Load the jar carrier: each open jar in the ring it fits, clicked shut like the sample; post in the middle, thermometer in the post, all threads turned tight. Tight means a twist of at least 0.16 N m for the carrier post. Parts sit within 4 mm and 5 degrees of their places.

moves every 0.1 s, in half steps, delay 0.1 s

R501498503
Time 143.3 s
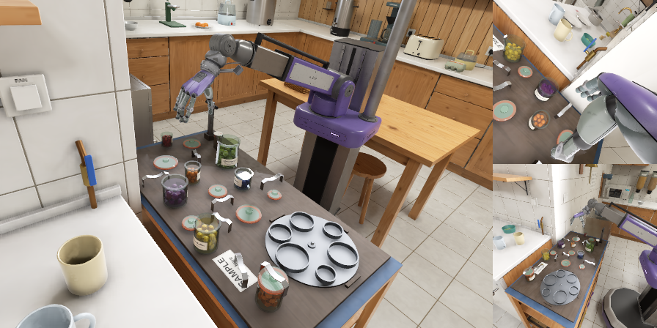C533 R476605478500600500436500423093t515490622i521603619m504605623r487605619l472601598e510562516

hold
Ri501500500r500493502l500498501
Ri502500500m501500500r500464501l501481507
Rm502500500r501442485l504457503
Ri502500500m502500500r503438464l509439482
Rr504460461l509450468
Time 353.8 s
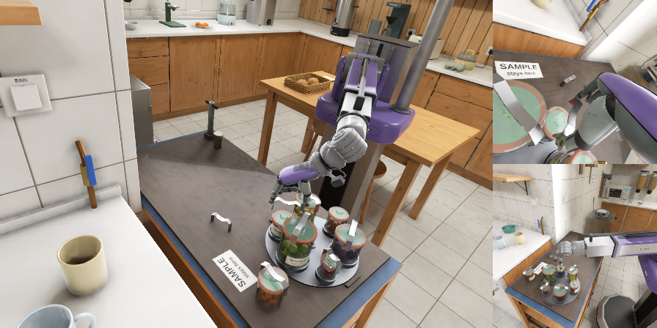C533 R545635413499600500402499520041t515505622i515588622m507533570r492529564l483531556e582583435

hold
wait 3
R498498504
hold
hold
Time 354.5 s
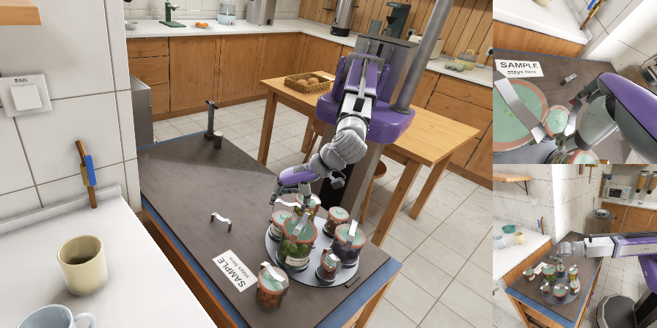C533 R546635413500600500402500520041t515505622i515588622m507533570r492529564l483531556e582583434

hold
R497514501
R497530501
R497538503
R498540504
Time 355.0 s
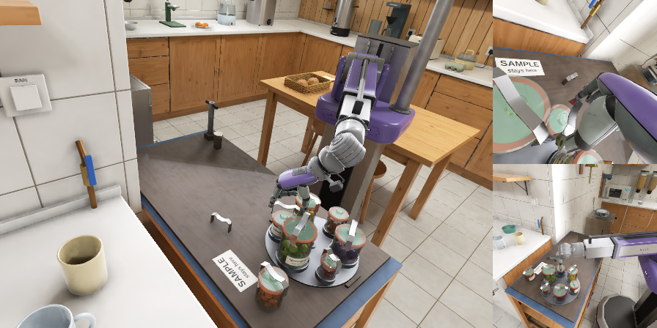C533 R545638412500600500402500520041t515505622i515588622m507533570r492529564l483531556e582586434

R501536503
R501530503
R501520503
R499520502
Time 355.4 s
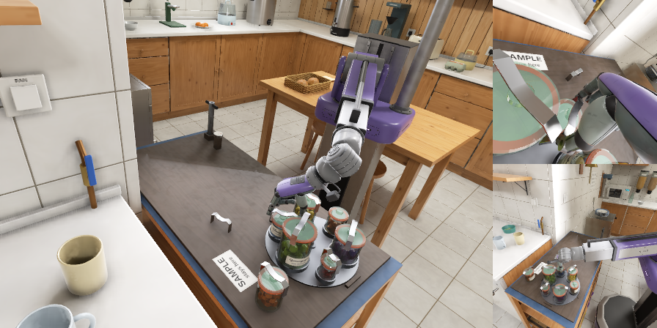C533 R545645413500600500402500520040t515505622i515588622m507533570r492529564l483531556e582591434

R499512502
R499502502
R499490502
R499482502
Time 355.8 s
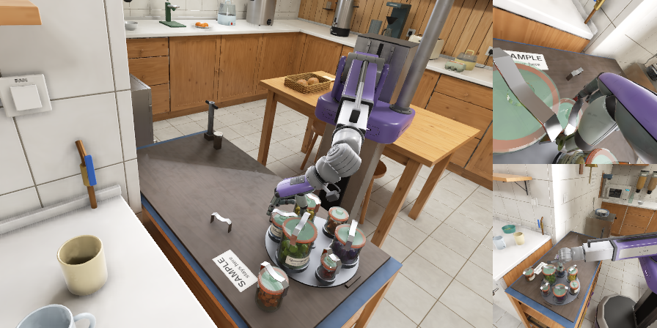C533 R545645413500600500402500520040t515505622i515589622m507533570r492529564l483531556e582591434

R499482502
hold
hold
hold
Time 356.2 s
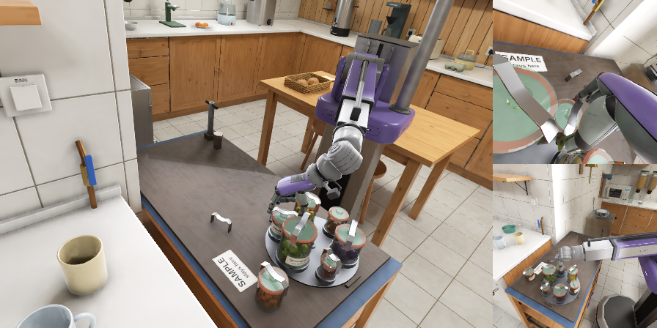C533 R545643412500600500402500520040t515505622i515588622m507533570r492529564l483531556e582590434

R500502504
R502510505
R500508504
hold
hold
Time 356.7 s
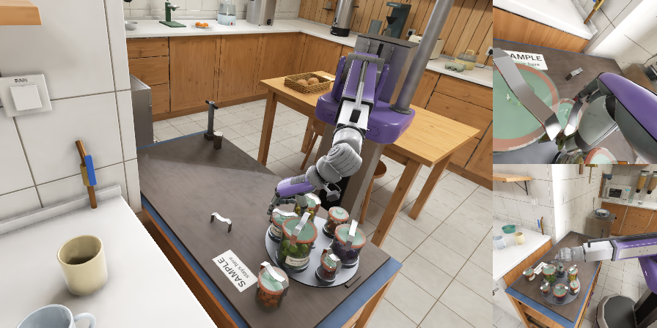C533 R546645413500600500402500520040t515505622i515588622m507533570r492529564l483531556e582591435

Rt501517499i501484501
R501496503t501500500i501500500r500500499
Rt500499500i500501500r500500499
R499496502r499500500
Rt499500500i499500500r499500500
Rt500499500i500501500r500501500
Rt500496500i500504499m500500501r500500501l500500501
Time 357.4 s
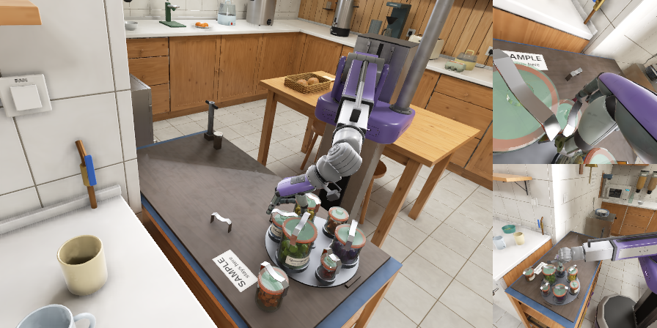C533 R546644413500600500402500520045t515502622i514591622m507533570r492529564l483531556e582591434

R500494504t500493500i501508498m500501508r500501506l499501504
R500480504i501506499m500502509l500500506
R497462503t500497500m500502509l500500510
R483442503500504500500t500501500i500499500m499503508r499502508l500501507
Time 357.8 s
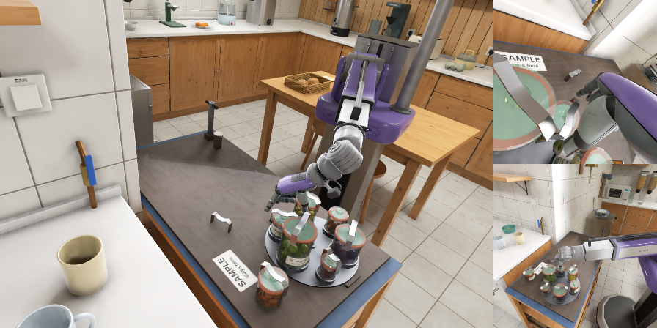C533 R546642413500600500402500520055t515496622i515598620m507534577r492529569l482532561e582589435

R464432506500508500500m499502507
R434452510500516500500t500502500m500501506r499500504l500501502
R408480514500522500500r500501502l500501502
R396504512500524500500m500500502r500500502l500500504
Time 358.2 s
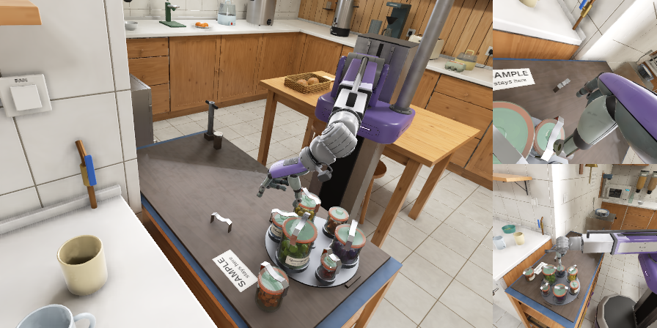C533 R536631414500600500404500528054t515497622i515596620m506536586r491531576l482532567e576580434

R398516513500524500500
R399526514499524502500r500500501
R404532514499522502500
R415544512499518502500
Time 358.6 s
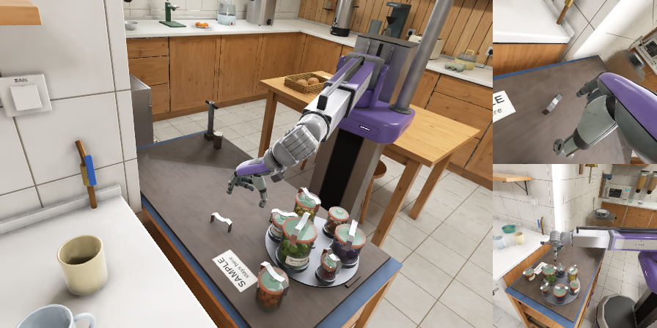C533 R514635416500600500410500544053t515498622i515596620m506536587r491531579l482532570e556582430

R432552511499516502500
R459550508500510500500
R480540504
R494520504499502502500
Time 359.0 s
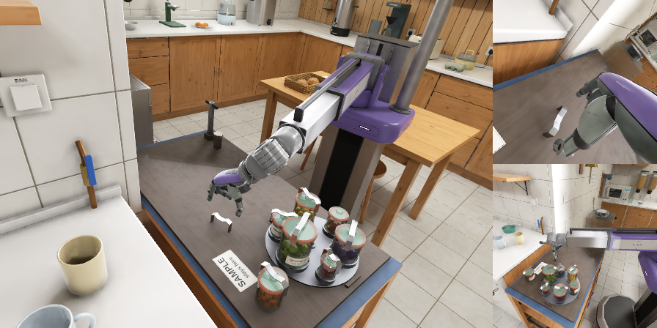C533 R502646418501600500415501553053t515498622i515596620m506536587r491531579l482532570e542591427

hold
hold
hold
hold
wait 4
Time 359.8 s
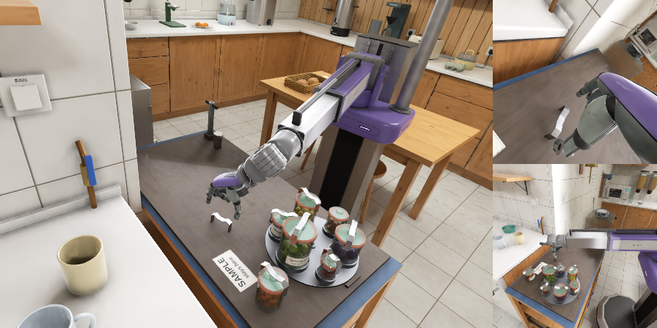C533 R502647418500600500415500553053t515498622i515596620m506536587r491531579l482532570e541594427

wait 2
R501502503t500499500i500503500
R501514503t500503500
R499526502500498500500t500504500i500501500
R499538502i500497501
R501542503i500496501
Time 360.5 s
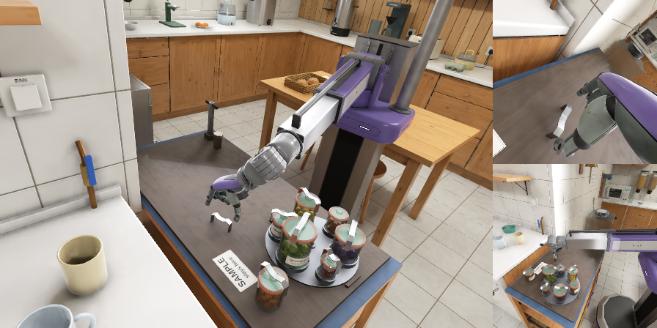C533 R502651418500600500415500553053t515499622i515599620m506536587r491531579l482532570e541597427

R501538503i500496501
R501526503t500504500i500496501r500500499
R501512503t500514500i500488502m500499497r500499496l501500498
R499502502500500500500t500499500i499500500m500501500r500500499l500500501
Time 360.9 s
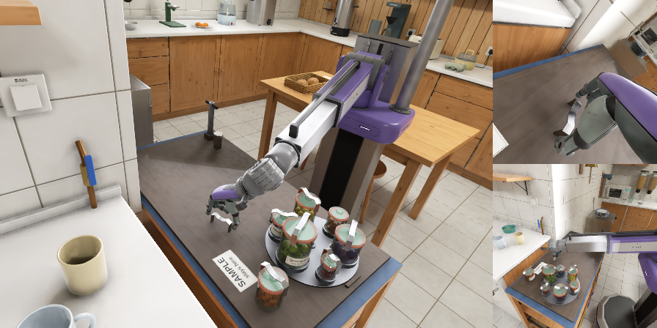C533 R502659418500600500415500553048t515502622i515594621m506536587r491531579l482532570e541603427

R499498502t500496500i500502500l500500501
Rt500492499i500505499m500501502
Rt500497500m500500501
Rt500503500i500496501
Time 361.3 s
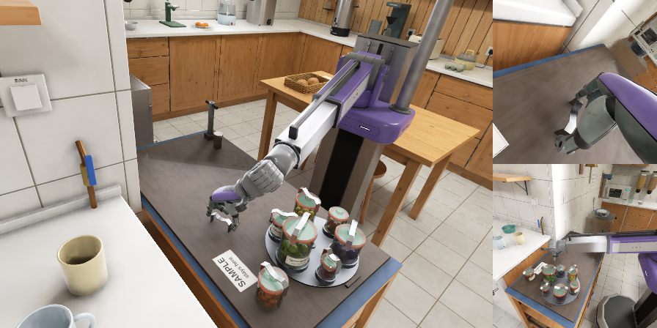C533 R502659418500600500415500553047t515502622i515593622m506537587r491531578l482532570e541604427

hold
Rt500504500i500495501
Rt500503500i500495501
Rt500503500i500495501
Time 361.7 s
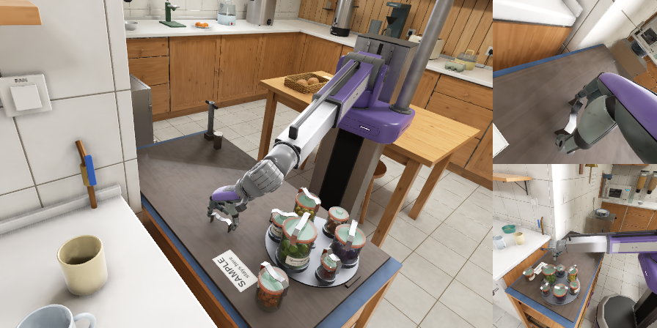C533 R502659418500600500415500553043t515505622i515589622m506536587r491531578l482532570e541604427

Ri500495501
Rt500499500i500498500
Rt500510500i500488501m500499498r500499498l501500499
Rt501523497i501477499m500498496r500499496l502499496
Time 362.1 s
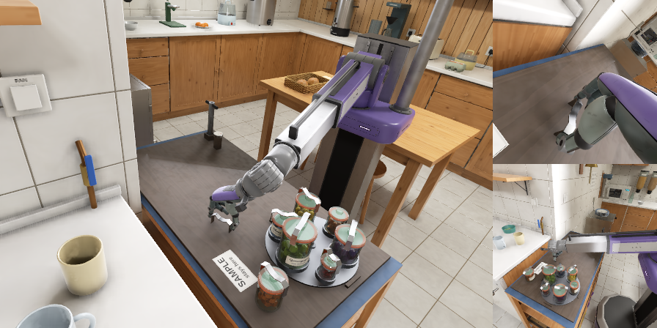C533 R502659418500600500415500553040t515505622i515585623m506536587r491531578l482532570e541604427

Rt502532495i502469497m500498496
Rm500498496r500499496l502499496
Rt502534494i503470496m500498496r500499496l502500496
Rm500498496r500499496l501499496
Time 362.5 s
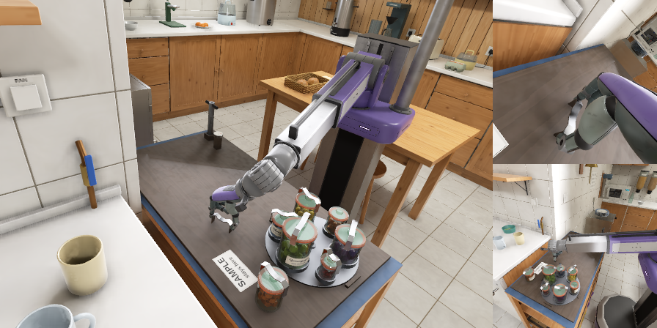C533 R502659418500600500415500553036t515506622i515581623m506534583r492530575l483531566e541604427

Rt502533494m500499496r500499496l501499496
R501490503m501499496r500499496l500499496
R501472503m501499496r500499496
R499446502t503532494m500499496r500499496
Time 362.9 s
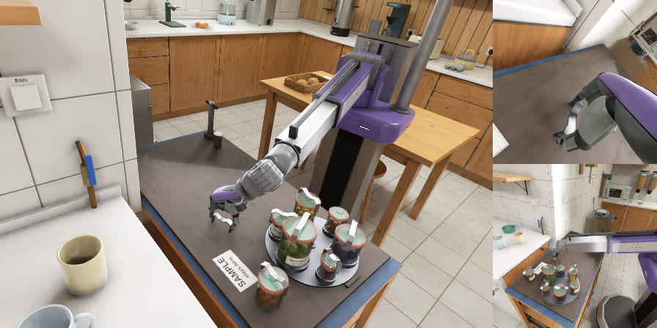C533 R502658418500600500415500553035t515506623i515581623m506533578r492529570l484530561e541603427

R499420502m500499496r500499496l501501498
R514406504
R538404504500502500500m500500497r500500497
R564414505500504500500
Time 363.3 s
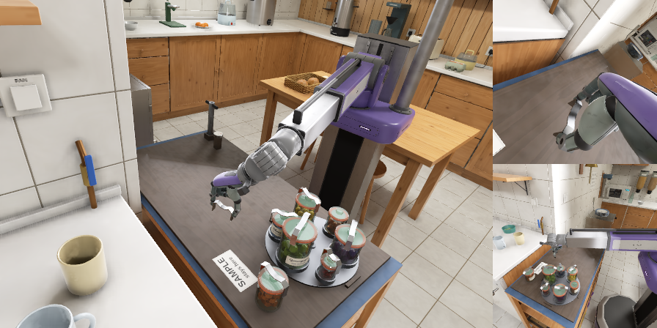C533 R503644418500600500415500553035t515506623i515581623m507531573r492528567l484530558e542591428

R587432506
R602450507502504501500m500501498r500501497
R611460506500504500500
R612470504501506498500
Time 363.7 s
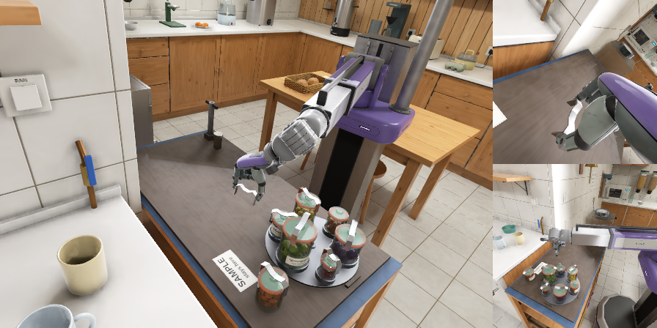C533 R519629419499600500416499555035t515507623i515581623m507532571r492528566l484531557e557578429

R614476505501506498500
R616478506
R615478508501504498500
R616480506501506498500
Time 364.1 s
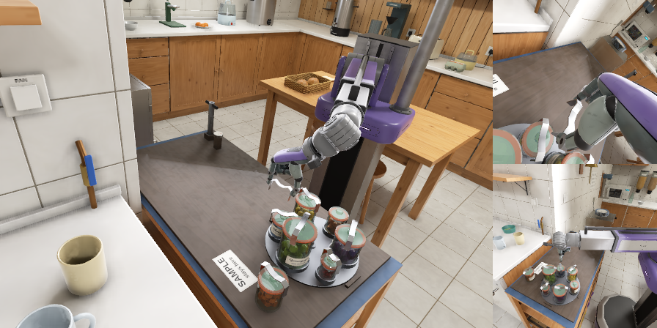C533 R543624419499600500418499557035t515507623i515581623m507532570r492529565l484531557e577574430

R614484505501506498500
R616492506501504498500
R613502507501504498500
R607520506501506498500
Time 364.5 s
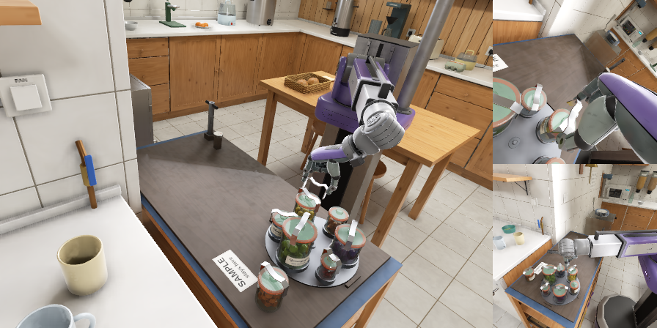C533 R567620420499600500420499560035t515507623i515581623m507532570r492529565l484531557e597571431

R592544504
R566556504
R534554502499502497500
R512538503
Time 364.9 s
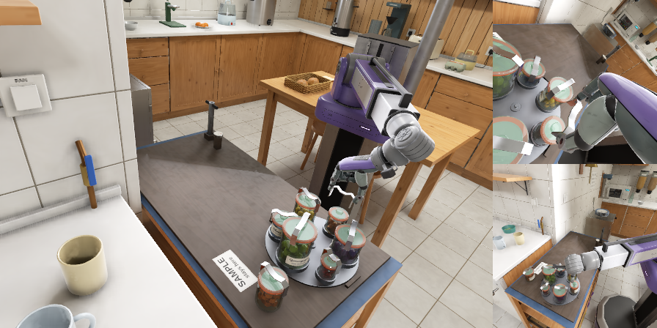C533 R586628421499600500422499562035t515507623i515581623m507532570r492529565l484531557e613577432

hold
R501502503
hold
hold
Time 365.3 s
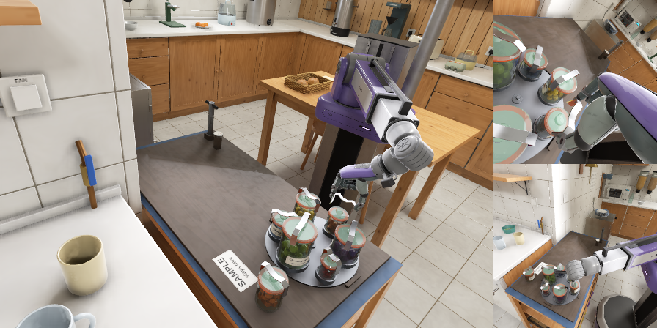C533 R588633421500600500422500563035t515507623i515581623m507532570r492529565l484531557e613581432

R495504502498500495500
R491512500495500491500
R493526501
R495538502497500497500
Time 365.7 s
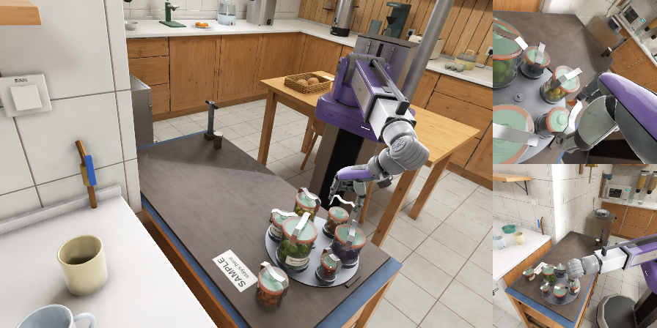C533 R587635421504600498422504563035t515507623i515581623m507532570r492529565l484531557e612582432

R497540501
R499536502
R499528502
R499518502
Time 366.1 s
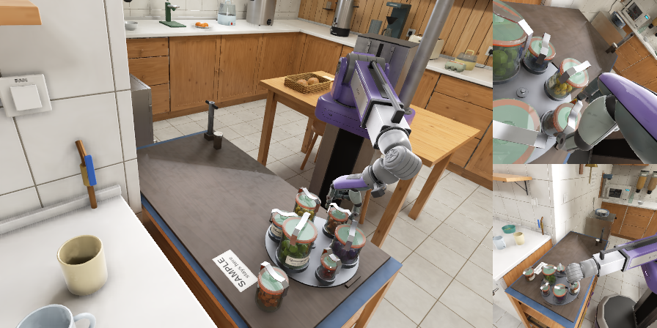C533 R586642421504600497422505563035t515507623i515582623m507532570r492529565l484531557e611588433

R499512502i503469496
R499502502
R497490501
R497480501
